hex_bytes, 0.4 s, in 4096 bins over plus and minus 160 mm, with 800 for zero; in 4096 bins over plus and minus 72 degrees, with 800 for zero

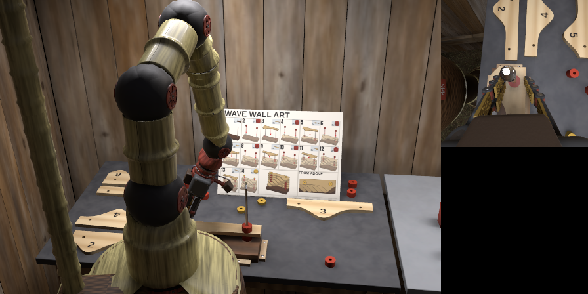R -153 927 1302, -42 91 3, 9 1 100, 46. Camera 1015, -2 47 88, 100 4 0

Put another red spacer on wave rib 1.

86280B78C800800800A72
